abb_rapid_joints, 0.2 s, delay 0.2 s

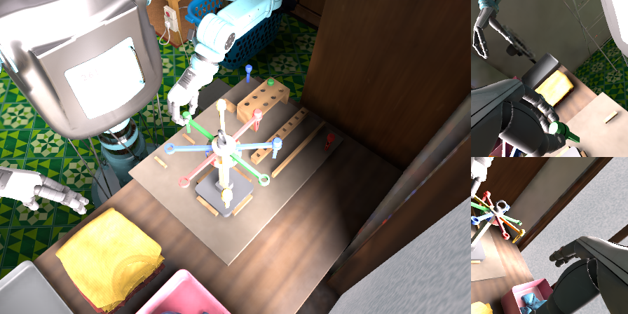R joints 58 86 -33 124 101 -50 -3, 447 -282 353, 26 22 -94, 72 61 34, 96, tips 15 -12 123, 21 106 124, 4 106 125. L joints 92 45 -77 121 99 -64 -11, 383 71 265, 0 0 -100, -8 100 0, 15, tips 15 -29 124, 22 -61 125, 4 -58 125. Torso joints 320. Base. Camera 878 -238 991, -37 37 -85, 68 73 2
T_ROB_R: MoveAbsJ [58.3,86.2,-33.0,124.0,101.0,-50.0,-2.7], vmax, fine, tool0;
T_ROB_R: g_MoveTo 96.0;
T_ROB_R: Set_thumb [15.0,-12.0,123.1];
T_ROB_R: Set_index [21.2,105.6,124.2];
T_ROB_R: Set_middle [4.1,106.3,125.3];
T_ROB_L: MoveAbsJ [92.3,45.2,-76.7,120.9,99.1,-63.7,-10.6], vmax, fine, tool0;
T_ROB_L: g_MoveTo 15.5;
T_ROB_L: Set_thumb [14.6,-29.1,124.4];
T_ROB_L: Set_index [22.0,-61.3,125.1];
T_ROB_L: Set_middle [3.8,-57.8,125.0];
Set_torso [320.3];
Set_base [0.0,0.0,0.0];

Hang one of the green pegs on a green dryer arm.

T_ROB_R: Set_middle [4.0,106.3,125.3];
T_ROB_L: MoveAbsJ [92.2,45.1,-76.8,120.9,98.9,-63.7,-10.6], vmax, fine, tool0;
T_ROB_L: g_MoveTo 23.3;
T_ROB_L: Set_thumb [14.5,-24.8,124.4];
T_ROB_L: Set_index [21.9,-66.3,125.1];
T_ROB_L: Set_middle [3.8,-64.1,125.1];
Set_base [0.0,-0.1,0.0];
